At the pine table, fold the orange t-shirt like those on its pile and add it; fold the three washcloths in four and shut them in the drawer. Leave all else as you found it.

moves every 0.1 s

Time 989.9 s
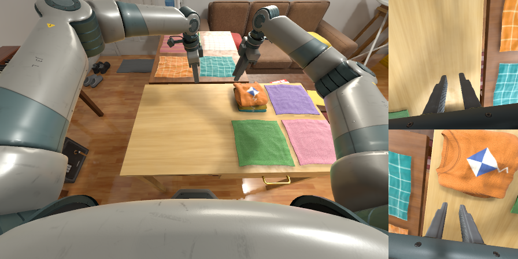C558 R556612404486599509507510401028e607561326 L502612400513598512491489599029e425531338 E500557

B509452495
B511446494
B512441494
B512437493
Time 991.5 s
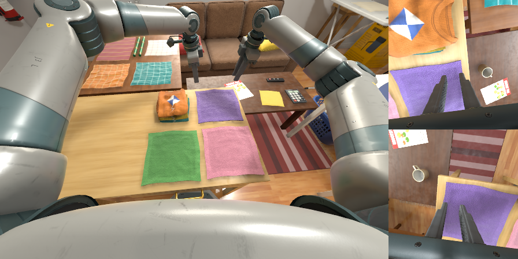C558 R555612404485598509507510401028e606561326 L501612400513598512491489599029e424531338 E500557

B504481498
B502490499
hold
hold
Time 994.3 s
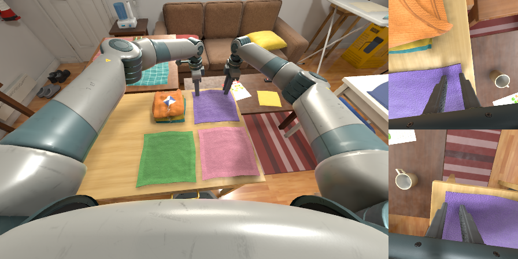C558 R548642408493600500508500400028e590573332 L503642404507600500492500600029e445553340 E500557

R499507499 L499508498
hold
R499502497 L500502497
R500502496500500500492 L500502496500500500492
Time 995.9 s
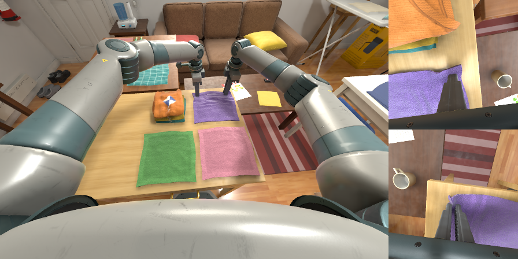C558 R548643406493600500508500400008e593574331 L504643402507600501493500600000e443553341 E500557

L499502498
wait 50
L499498498
L499494498
L499490498
L500488498500500500540
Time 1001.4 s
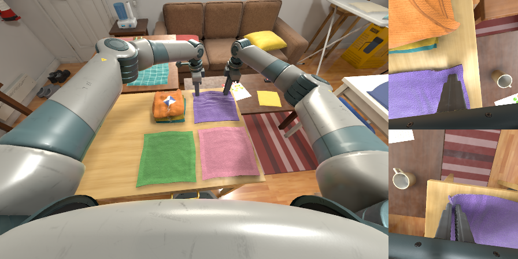C558 R548643406493600500508500400008e593574331 L503641402507600501493500600000e442553341 E500557

L500489497500500500540
L500493496500500500540
L499495496500500500513
L499497496e502496500
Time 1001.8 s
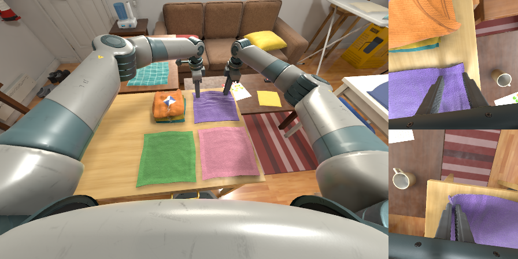C558 R548643406493600500508500400008e593574331 L504639401507600501493500600044e441551341 E500557

Re497498501 L499500497e503500500
L500504498e504504499
L500508499e505510499
L499510499e505509499
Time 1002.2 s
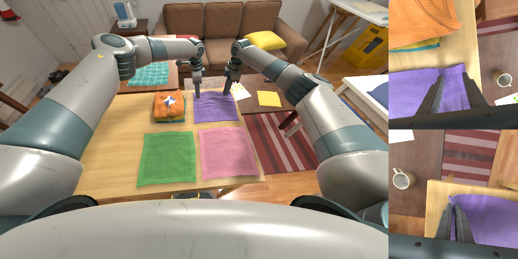C558 R548643406493600500508500400008e593574331 L504640400507600501493500600044e441551341 E500557

L499510499
L499508499
L500506499
hold
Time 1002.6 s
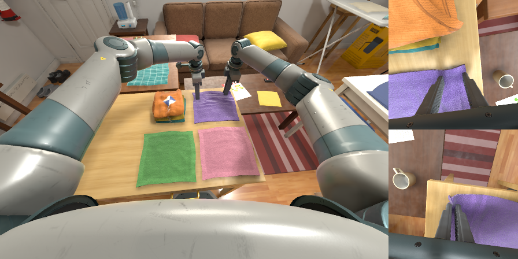C558 R548643406493600500508500400008e593573331 L504643400507600500493500600044e442552341 E500557

hold
L500502498500500500494
hold
L500502497500500499495
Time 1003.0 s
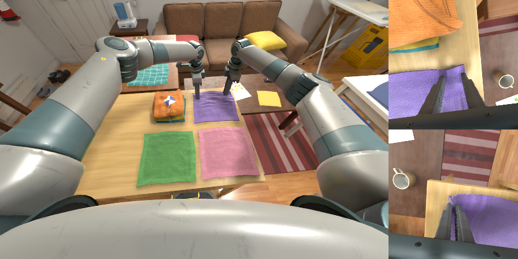C558 R548643406493600500508500400008e593573331 L504643400506600500493500600038e442552341 E500557

hold
L499502496500500500495
L499502496500500500500
L499503496500500500495
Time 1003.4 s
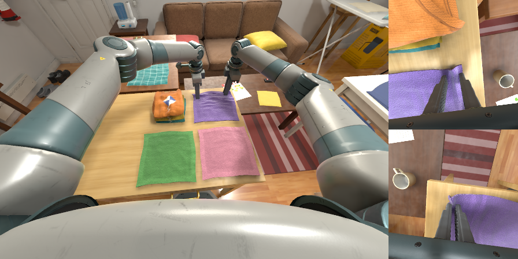C558 R548643406493600500508500400008e593573331 L504643400507600500493500600028e441552341 E500557

L499502496
L499502496500500500495
hold
L499503496500500500494
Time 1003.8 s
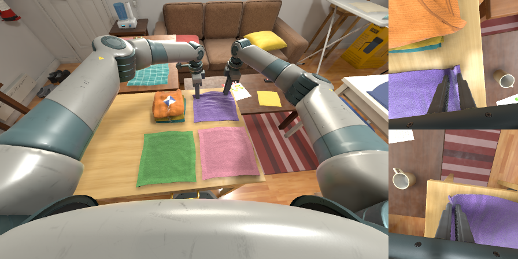C558 R548643406493600500508500400008e593573331 L504643399507600501493500600018e441552341 E500557

L499502495
L499502495500500500493
L500502495500500500493
L499503495
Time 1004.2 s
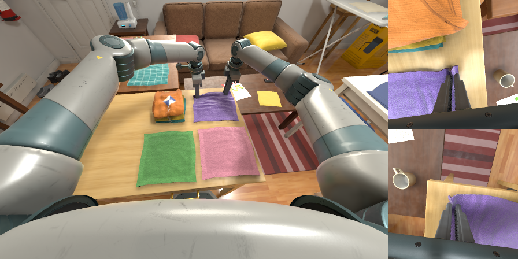C558 R548643406493600500508500400008e593573331 L504642398507600501493499600007e440551341 E500557

hold
hold
hold
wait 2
R501498497501500500500 L499499497501500500500
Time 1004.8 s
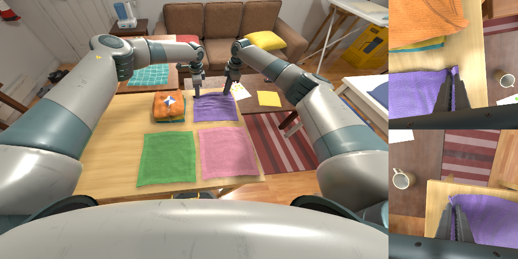C558 R548643406493600500508500400008e593573331 L504642398507600501493499600007e439551341 E500557

R501494495503501500500 L499496496503500500500
R501490494505501500500 L499492495504500500500
R500486493506500500500 L499488494506500501500
R500484491506500500500 L499486493506499501490
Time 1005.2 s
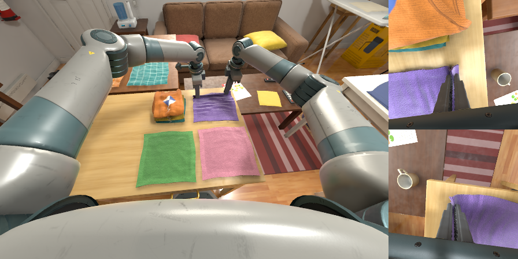C558 R548639404493600506507506400006e598573329 L504640396506600507493494600005e436548340 E500557

R500483490507500501495 L499485492507500500500
R500482488507500501500 L500485490507500500500
R501483487507500501500 L499484489507500500500
R500483485507500501500 L500484488508500501500e492480498
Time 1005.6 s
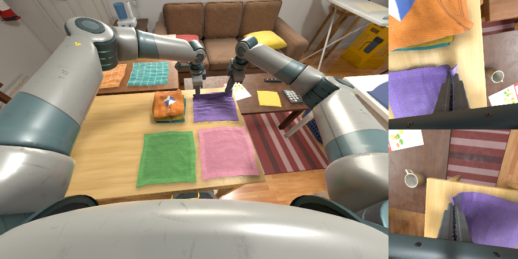C558 R548634400492599514507515401003e606573325 L504635393506599515492486599005e431542340 E500557

R500483483508500501500 L499484487508499501500e494479498
R501483481508501501500 L499485486508499501500
R501484479508501500500 L499486484508500500500
R500485477508500500500 L500487482509500500500
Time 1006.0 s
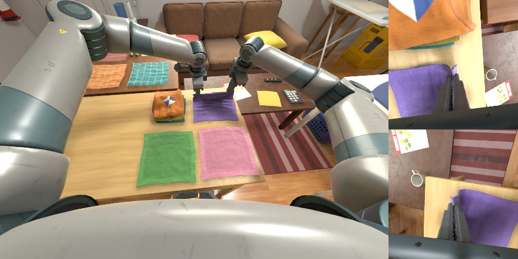C558 R549628394491597524506524403003e615572321 L504630389506597525492476597005e428534339 E500557

R500487475509500500500 L500488481509500501500
R501489474509500501500 L499490480509499501500
R501491473509500501500 L499491480509500501500
R501493473509500501500 L499493480509500501500
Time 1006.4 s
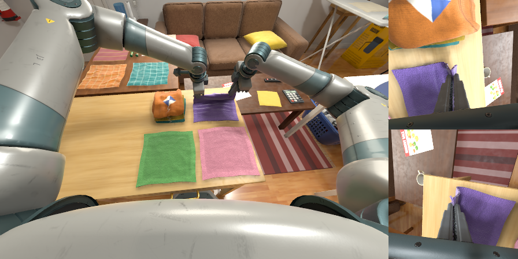C558 R549625385491594534506535406003e623573315 L504627382505594535492465593005e426528338 E500557

R501494472509500501500 L499494480509500501500e503489498
R501497472509500501500 L499497479509499501500
R501499472509500501500 L500499479509499501500
R501502473509501501500 L500501479509499501500
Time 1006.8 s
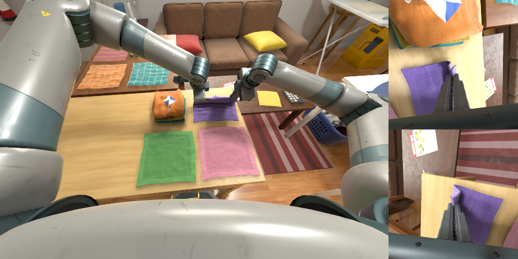C558 R550624376490589544505545411003e630575308 L504626376503589545492456589005e427525338 E500557

R501504474509501500500 L500503480509500501500
R500506476509500500500e512507484 L500505481509500500500
R500508477508500500500 L499506483509500500500
R500509479508500501500 L499508484509500501500
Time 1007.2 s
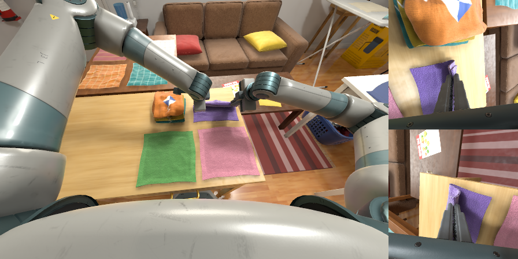C558 R550627368490584553505554416003e634578302 L504628370503584554492447584005e430526338 E500557

R501511481508500501500 L499509485509499501500
R501511483508500501500 L499510487508499501500
R500512485508501500500 L499511488508499501500
R500513486508501500500 L498511491508500501500
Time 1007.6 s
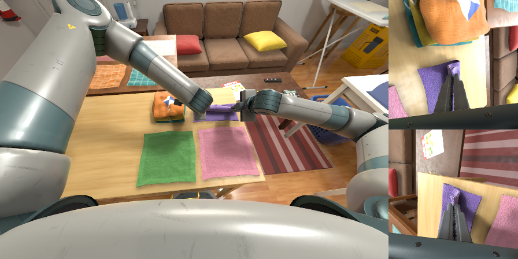C558 R550631363489579561504561421003e637582296 L504632366502579562492439579005e434531340 E500557

R500513488508501500500 L498511491508500501500
R500512491507500500500 L499511493507500501500e515515502
R500512492506500500500 L499511494507499501500e515514502
R501512494506500500500 L499510495506499500500
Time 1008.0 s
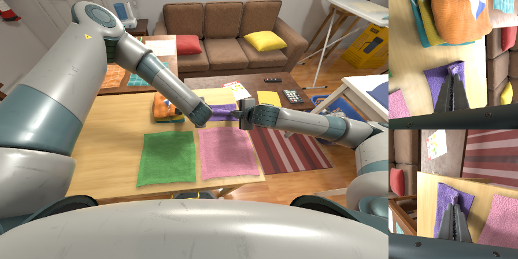C558 R550636360489574567503567426003e639587292 L505636363501573568493432573005e438536340 E500557

R500511495506501500500 L499509496505499500500
R500507497 L498505498504500500500
hold
hold
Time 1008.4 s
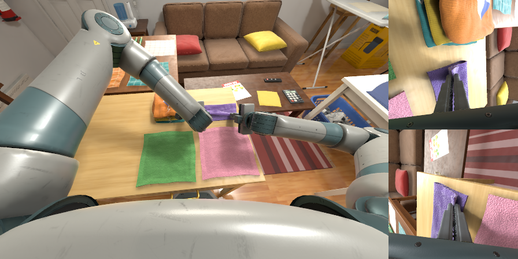C558 R550638359489571570503570429003e639591289 L504638363502571571492430571005e441539341 E500557

R500499500500500500500 L499500499
hold
L499499499
hold
